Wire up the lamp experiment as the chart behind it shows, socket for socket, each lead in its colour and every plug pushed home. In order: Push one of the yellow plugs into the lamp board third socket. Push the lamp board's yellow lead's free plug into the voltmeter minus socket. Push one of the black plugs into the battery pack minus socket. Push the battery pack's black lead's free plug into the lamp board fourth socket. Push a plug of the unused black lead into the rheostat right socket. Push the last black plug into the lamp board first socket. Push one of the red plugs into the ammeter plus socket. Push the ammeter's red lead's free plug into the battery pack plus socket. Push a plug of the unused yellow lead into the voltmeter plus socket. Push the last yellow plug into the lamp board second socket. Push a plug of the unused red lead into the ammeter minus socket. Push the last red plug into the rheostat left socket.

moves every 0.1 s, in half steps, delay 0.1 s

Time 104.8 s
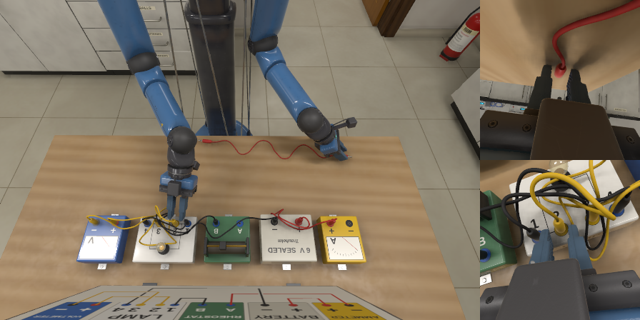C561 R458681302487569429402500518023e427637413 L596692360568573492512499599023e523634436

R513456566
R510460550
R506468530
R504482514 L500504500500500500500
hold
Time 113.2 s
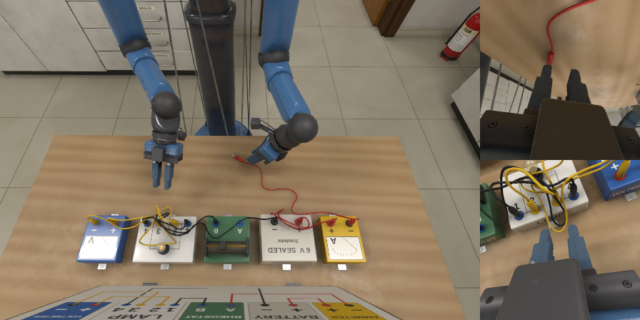C561 R447668320487569429402500518023e417636432 L513678350450585515450486415023e531637420

L491518508
hold
hold
hold
L485510511506504499500
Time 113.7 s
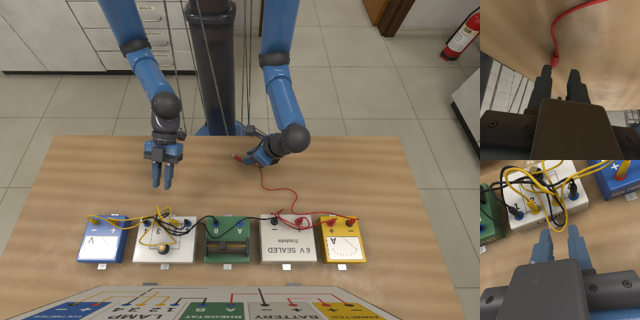C561 R447668320487569429402500518023e417636432 L510682352450584522449491415023e532637418

L471522523513508501500
L472534525513508501500
L478540520511506500500
L484534513
L492524508
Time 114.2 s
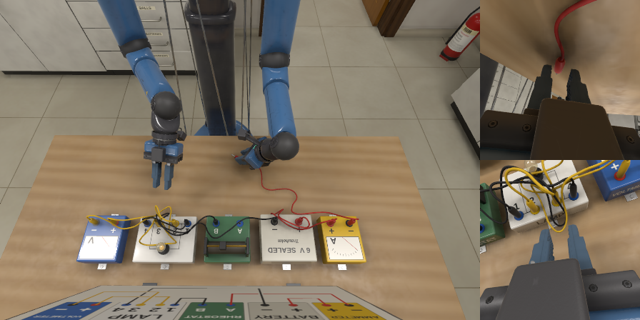C561 R447668320487569429402500518023e417636432 L504689356451581532444499417023e532637417

L498512505500500500500
L499504503
L498502501500500500477
hold
hold
hold
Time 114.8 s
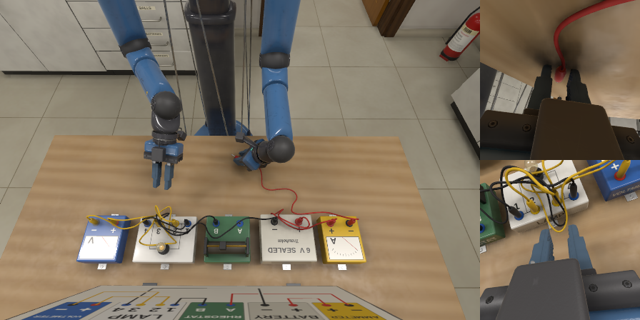C561 R447668320487569429402500518023e417636432 L503692357452581533444500417023e532637417

hold
hold
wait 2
L499472498497500499500
L500444496491502495500
L502430490474512485500
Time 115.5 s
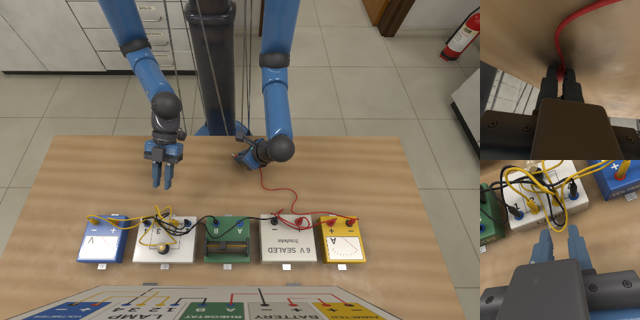C561 R447668320487569429402500518023e417636432 L503690357452581532444500417011e532637418

L504426483457522475500
L504434474449526467500
L501448462448526466500
L500458448446526466500
L499464437446526466500
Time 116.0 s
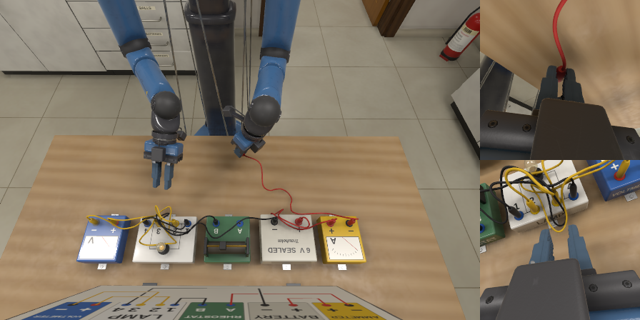C561 R447668320487569429402500518023e417636432 L504672351478598504427487433011e533637424

L499472426446526464500
L497478416444526465500
L498486408445526467500
L497494401445526467500
L496502395442526466500
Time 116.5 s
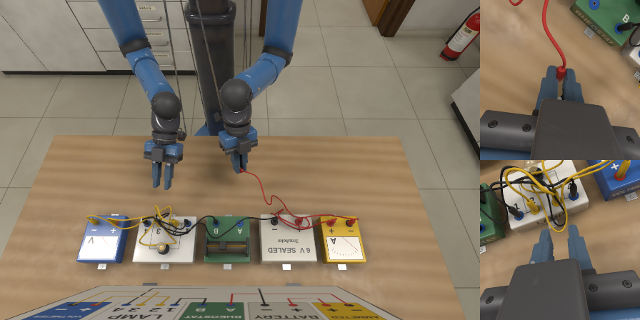C561 R447668320487569429402500518023e417636432 L504665330506590456409487461011e535637424

L496510395445524469500
L499522405462518477500
L499532422479510487500
L502532445491504495500
L505530465
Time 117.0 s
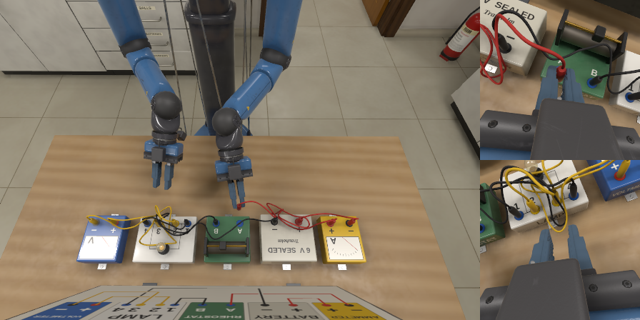C561 R447668320487569429402500518023e417636432 L503669303514562423402500482011e532637419

L505524481
L504516490
L502508495
hold
hold
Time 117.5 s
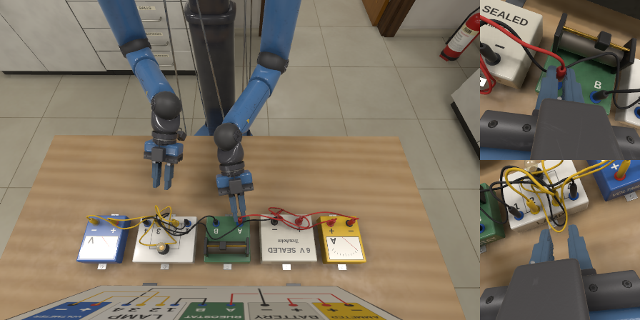C561 R447668320487569429402500518023e417636432 L504674298514562422402500483011e530637415

hold
L500502500
L499506503
L499510503
L501512502
L500510500
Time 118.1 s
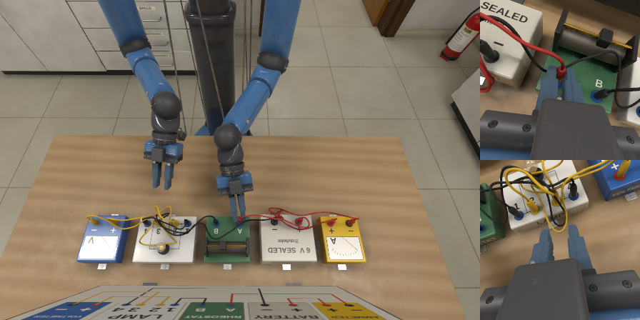C561 R447668320487569429402500518023e417636432 L504676298514562423402500483011e530637415

L500510500
L500510500
L499512503
L499514503
L499516503
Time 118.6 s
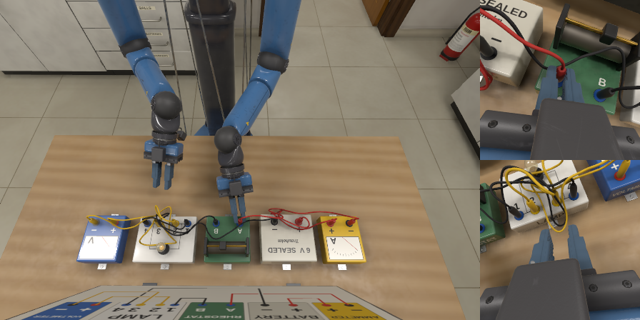C561 R447668320487569429402500518023e417636432 L504678298514561422402500482011e530637415

L499514503
L499518503
L499520503
L501524502
L501522502
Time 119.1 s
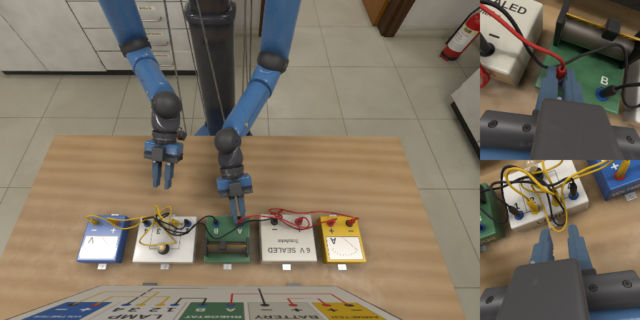C561 R447668320487569428402500518023e417636432 L504680298514560421402500482011e530637415

L499526503
L499532503
L502536504
L502540504
L502546504
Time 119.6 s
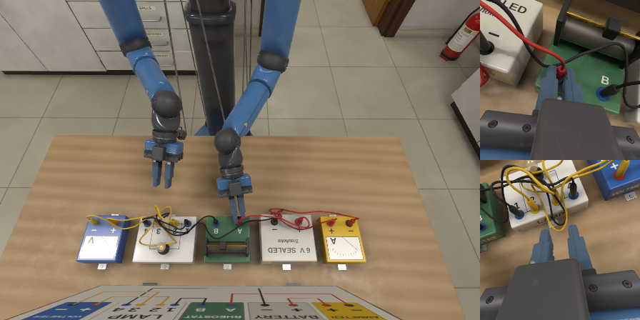C561 R448668320487568428402500518023e417636432 L504681298514558420402500482011e530637415

L499502494502500499500
hold
hold
hold
hold
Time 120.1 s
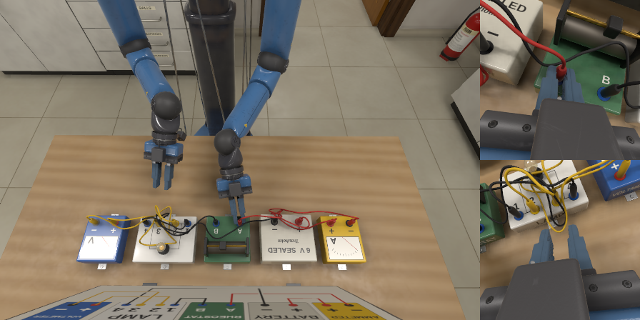C561 R447669320487569429402500518023e417636432 L504681298515559420402501482011e531637416

hold
L498500496498500501512
L497500499
L498500501
L497498508
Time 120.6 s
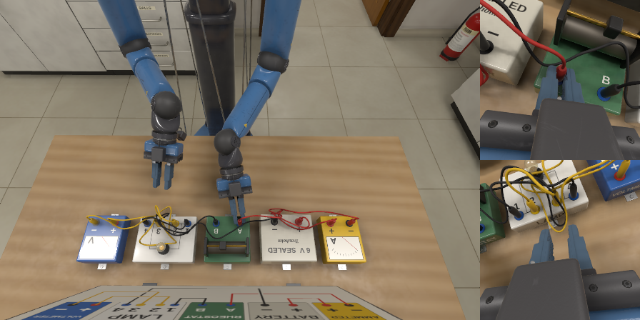C561 R447668320487569429402500518023e417636432 L504681298515558420402500482011e531637416

L496488526
L495476545500500500537
L495462565
L498448577
L504436581
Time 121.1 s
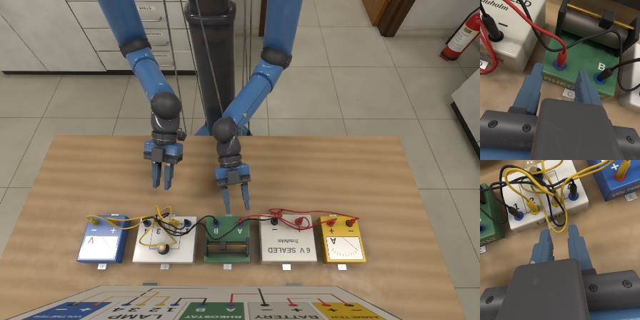C561 R447668320487569429402500518023e417636432 L502676307515558420402500482052e535637423

L509432577
L514438564
L518450551500500500500
L515468541
L513486531
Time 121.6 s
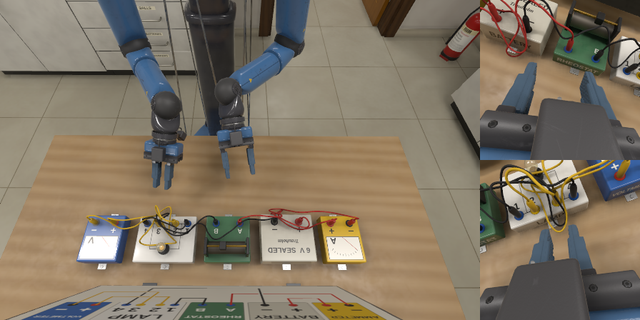C561 R447668320487569429402500518023e417636432 L505659327514558420402500482060e546634436

L509496516
L502498504
hold
hold
R494482516500500500537 L500500500
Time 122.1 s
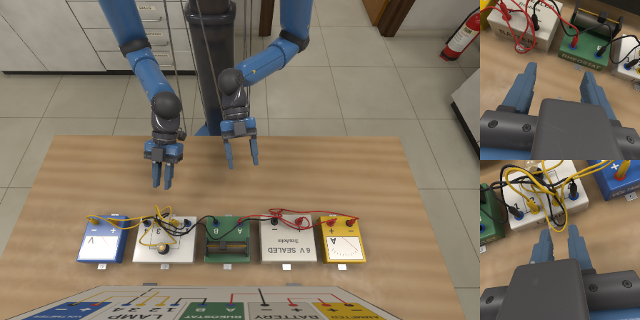C561 R447668320487569429402500518023e417636432 L507657331515558420402500482060e549633439

R486462534
R480454545
R478456551
R480468545
R484484535
